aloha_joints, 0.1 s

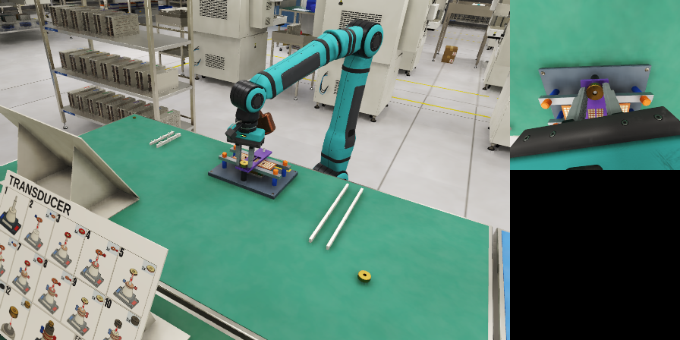R joints 40 -9 117 0 72 149, 432 -316 884, 0 0 -100, -16 -99 0, 29. Camera 1453 -149 1460, -86 -11 -50, -16 99 6
[0.703, -0.160, 2.043, -0.006, 1.256, 2.605, 0.26]

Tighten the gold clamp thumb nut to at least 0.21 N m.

[0.704, -0.160, 2.044, -0.006, 1.256, 2.632, 0.00]
